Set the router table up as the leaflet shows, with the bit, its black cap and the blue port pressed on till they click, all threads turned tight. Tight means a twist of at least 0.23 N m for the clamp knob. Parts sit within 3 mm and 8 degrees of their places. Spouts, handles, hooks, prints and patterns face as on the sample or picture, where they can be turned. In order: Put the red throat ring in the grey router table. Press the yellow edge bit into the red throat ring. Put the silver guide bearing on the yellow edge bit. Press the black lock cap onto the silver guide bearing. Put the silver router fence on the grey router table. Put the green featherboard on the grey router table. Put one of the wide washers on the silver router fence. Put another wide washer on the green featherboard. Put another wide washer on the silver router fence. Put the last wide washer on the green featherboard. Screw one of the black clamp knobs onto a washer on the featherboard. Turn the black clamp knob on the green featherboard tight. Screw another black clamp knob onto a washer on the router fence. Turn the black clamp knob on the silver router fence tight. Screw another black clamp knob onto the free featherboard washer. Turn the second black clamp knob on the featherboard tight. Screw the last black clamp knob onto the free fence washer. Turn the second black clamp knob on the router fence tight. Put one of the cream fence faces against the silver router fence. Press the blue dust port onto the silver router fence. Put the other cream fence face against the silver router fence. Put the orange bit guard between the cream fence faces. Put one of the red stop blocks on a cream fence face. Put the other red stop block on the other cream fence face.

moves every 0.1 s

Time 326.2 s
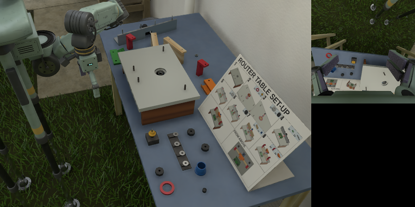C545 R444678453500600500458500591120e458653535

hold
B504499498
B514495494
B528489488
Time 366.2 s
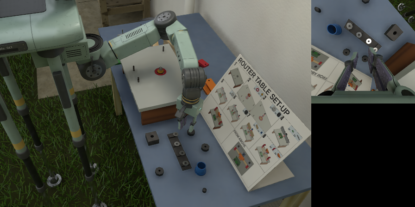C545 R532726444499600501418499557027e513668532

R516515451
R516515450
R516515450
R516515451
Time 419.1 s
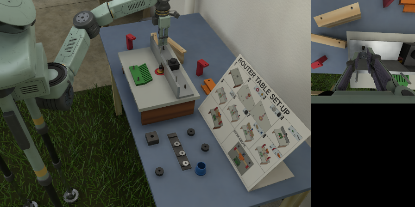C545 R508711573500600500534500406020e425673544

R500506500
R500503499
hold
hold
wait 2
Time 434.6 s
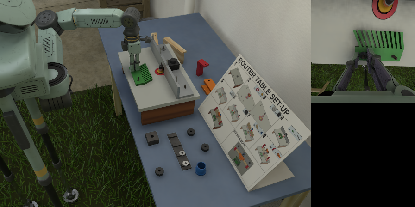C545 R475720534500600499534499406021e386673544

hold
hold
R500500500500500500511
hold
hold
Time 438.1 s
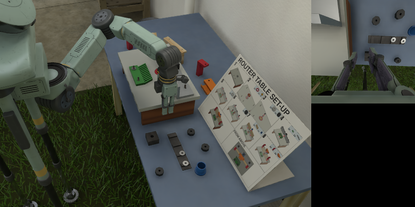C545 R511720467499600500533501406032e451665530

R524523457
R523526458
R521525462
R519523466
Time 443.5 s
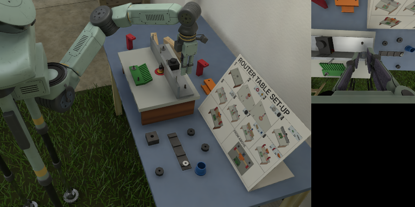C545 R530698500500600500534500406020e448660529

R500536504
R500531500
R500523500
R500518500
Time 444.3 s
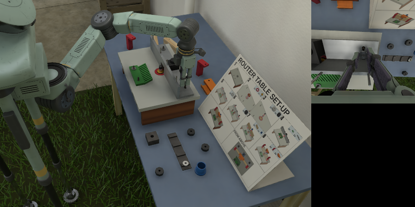C545 R530713501500600500534500406020e447667534

hold
hold
hold
R503501502
R506502503499500501500
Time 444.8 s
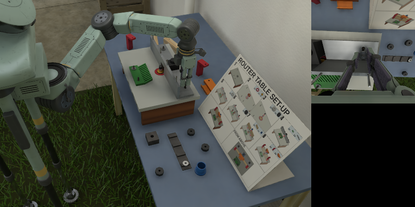C545 R531713501500600500534500406020e448667533

R506504502
R504505501
R502504500
R501502500
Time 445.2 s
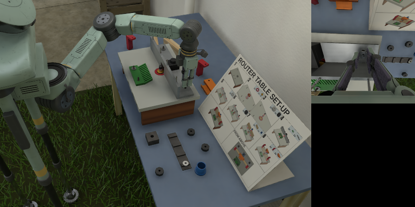C545 R533715501499600499534500406020e449668533

hold
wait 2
R500502500
R499504500
R499506500
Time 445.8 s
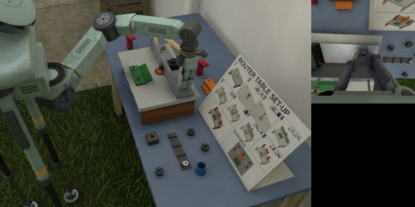C545 R533716501499600499534499406020e449669533

R500506500
R500506500501500500500
R500507500
R500506500e501507502
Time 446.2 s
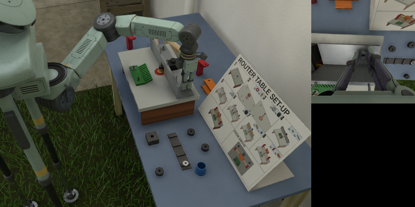C545 R533718501499600500533500406020e449669533

R500505500e501507502
R500504500
R500502500
R500501500
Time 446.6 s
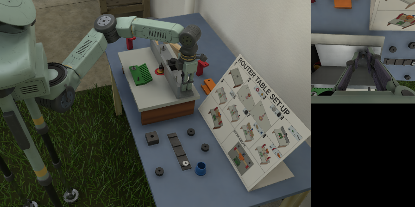C545 R533720501499600500534500406020e450671534

hold
hold
hold
R500500500500500499512
hold
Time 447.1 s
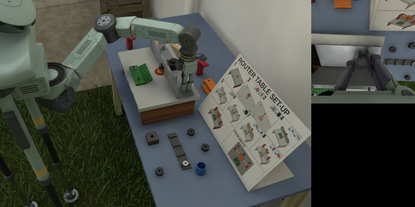C545 R533720501500600500534500406022e449671534

hold
hold
hold
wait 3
R500495500
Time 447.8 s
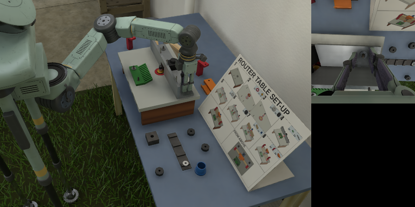C545 R533720501500600500534500406032e449671534

R500488499
R502479495
R505476489
R510485475
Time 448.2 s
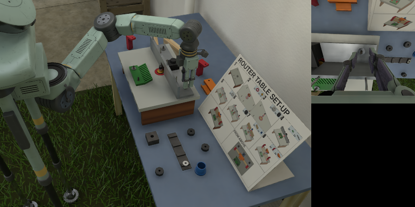C545 R534713499500600500534500406032e451668532

R515499460
R516509452
R514514450
R510517450
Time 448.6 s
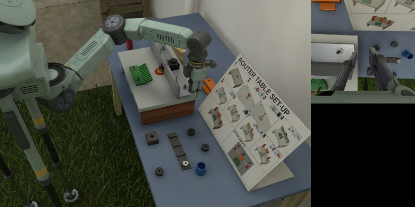C545 R540715481500600500534500406032e462667524

R507518450
R503518450
R500519450
R496519450
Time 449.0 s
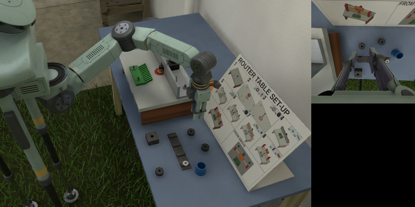C545 R541722462500600501534501406032e471669515

R493518451
R490518452499501500500
R488517454
R486517459
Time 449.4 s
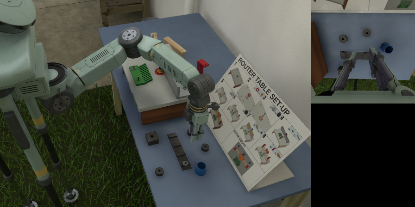C545 R538730441500600500533500406032e478671507

R486515465
R488513472
R490513478
R492512484
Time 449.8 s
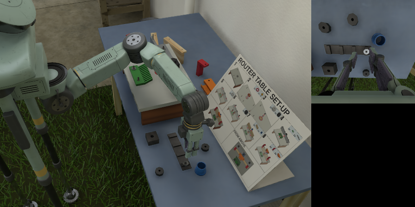C545 R533736427500600500533500406032e482673501

R495510490
R497508495
R499505498500500501500
R500502500
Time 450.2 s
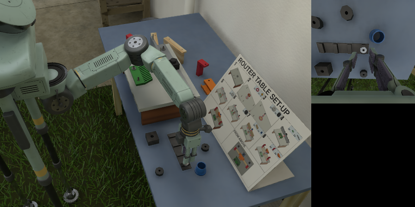C545 R531740423500600500533500406032e483674500

hold
hold
hold
hold
R500503500
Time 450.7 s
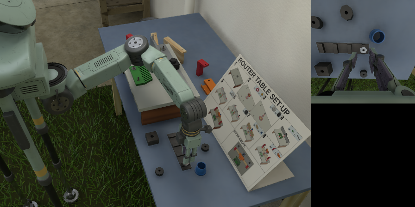C545 R531740423499600500533500406032e483675500

R499508500
R499514500500499499500
R500516500
R500515500
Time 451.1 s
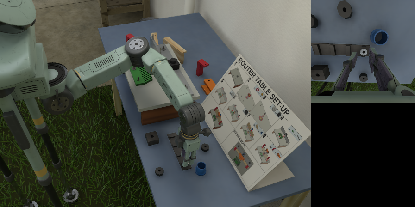C545 R531746423500600500534500406033e484677500

R500514500
R500511500
R500508499e502508500
R500505499
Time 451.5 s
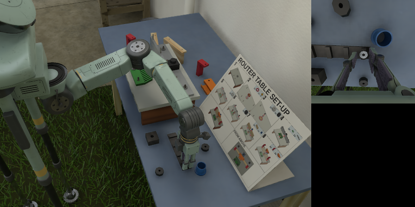C545 R530751423500600500534500406032e484679500

R500503500
hold
hold
R500500500500500500485
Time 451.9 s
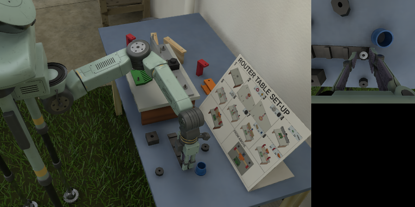C545 R530751423500600500534500406032e484680500

hold
hold
hold
hold
hold
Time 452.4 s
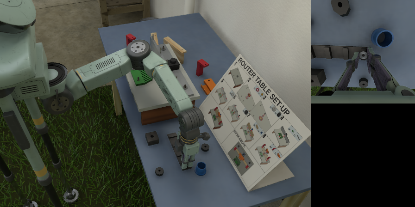C545 R530751423500600500534500406021e484680500

R500494500500500500495
R500487500
R499478502
R497471505
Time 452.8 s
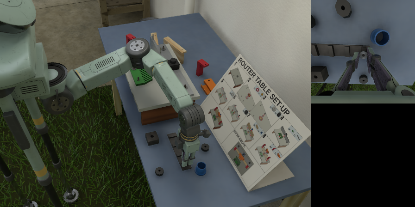C545 R530746423500600500534500406020e484678501

R491468517
R483468529
R478473538
R476478541
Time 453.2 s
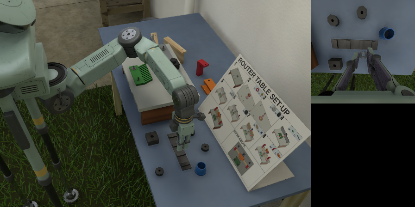C545 R524733434501600500534499406020e475670511

R475480543
R474481545
R474482544
R475482544e461498530
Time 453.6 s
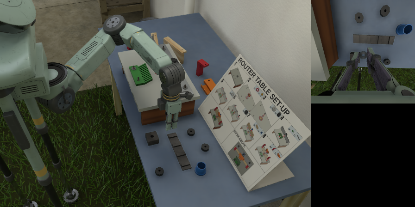C545 R515725450501600500534499406020e459666525

R474483544
R474485544
R473487546
R474489546
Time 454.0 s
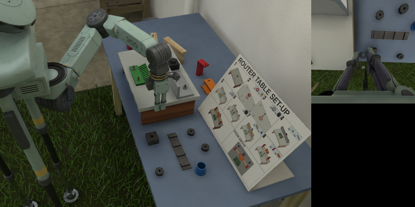C545 R502718472501600500534499406020e440667537

R474490546
R473491545
R474492545e455512514
R475492544e457511510
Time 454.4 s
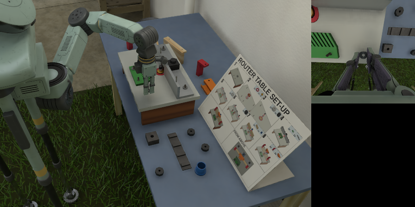C545 R491713491501600500534499406020e420670544

R477492541e455497503
R480494536e459491499
R483496530
R485499526
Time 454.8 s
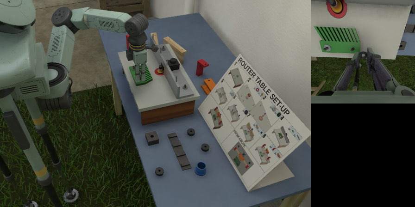C545 R482711506500600500534499406020e402670545

R489503519
R492505513
R496505507
R498504503
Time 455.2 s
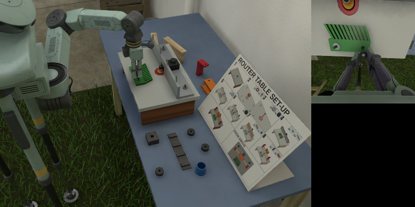C545 R478712513500600500534500406020e397673546

R500503501
hold
hold
hold
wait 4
